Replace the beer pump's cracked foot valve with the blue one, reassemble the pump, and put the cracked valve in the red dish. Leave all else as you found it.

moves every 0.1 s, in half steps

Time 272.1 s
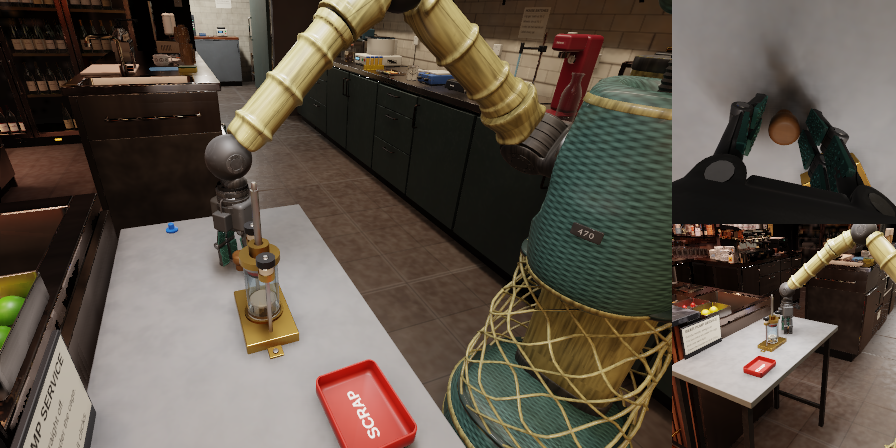C529 R450616421500600500590500456052e530481469

hold
hold
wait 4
R502498498
hold
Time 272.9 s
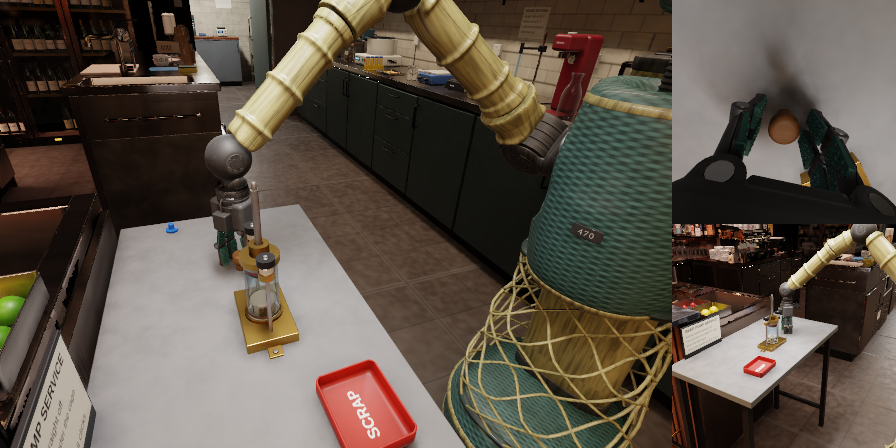C529 R450616421500600500590500456053e530481468

hold
hold
R500476500500496500500
R500450500500492500500
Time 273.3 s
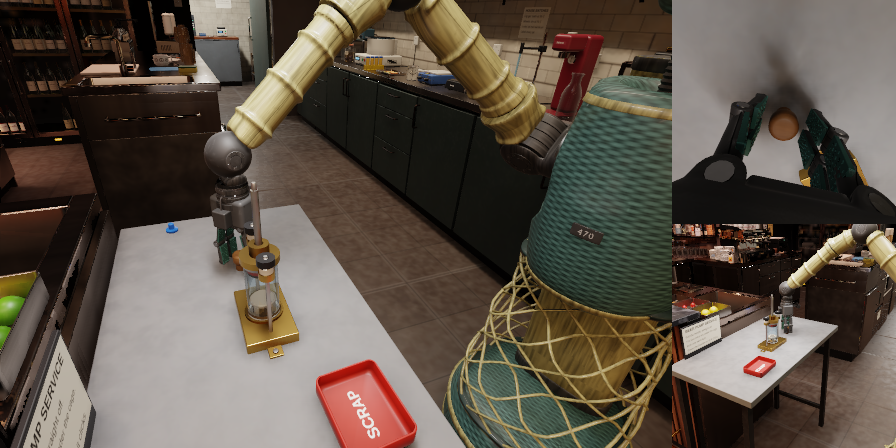C529 R450612421501600500591500458053e530480469

R502426500500486502500
R502414500500482500460
R500402500500478500460
R500394500500478500460
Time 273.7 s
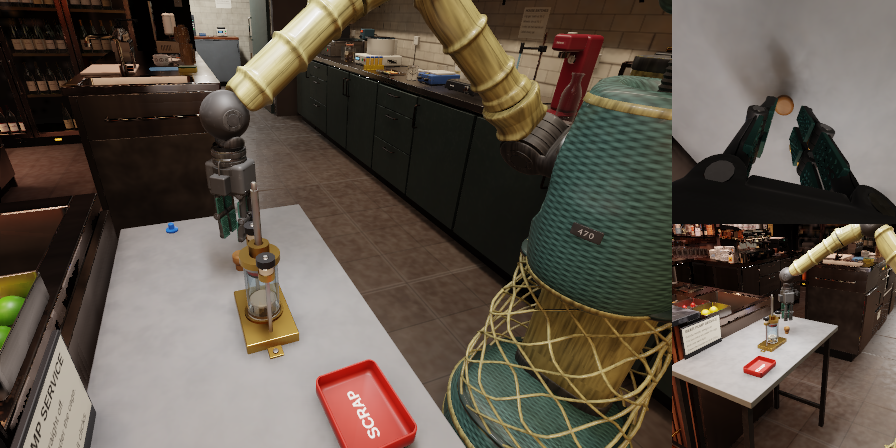C529 R450593421500600500596500471016e536473475

R502390500500478500471
R502390498500476500500
R500392498502476498500
R500392496502478498500
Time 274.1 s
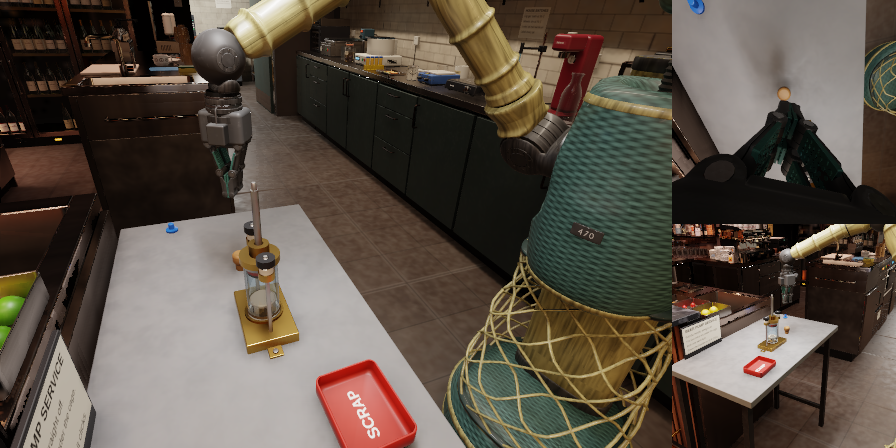C529 R450569421500600500599500488000e543466482

R506394486500478500500
R515398472500478500500e522482513
R526412449500478500500
R534434427500476500500
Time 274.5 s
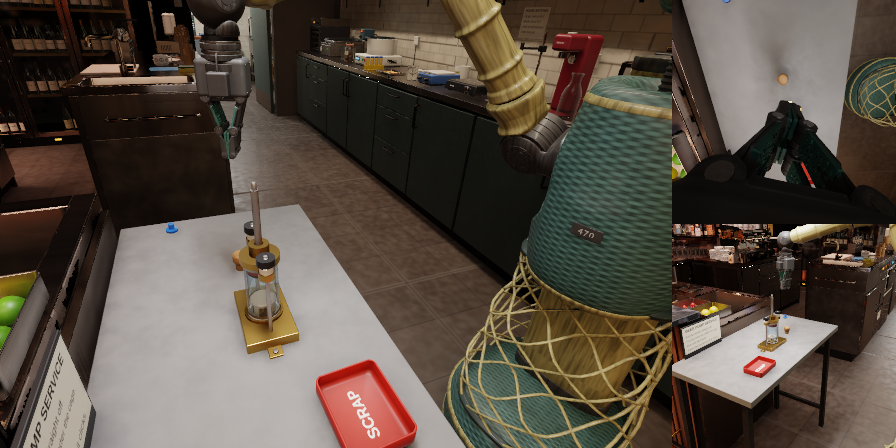C529 R454549413500600500600500505000e548462484

R541460411500476500500
R547478403500478498500
R549492402500478498500
R547500401500480500500
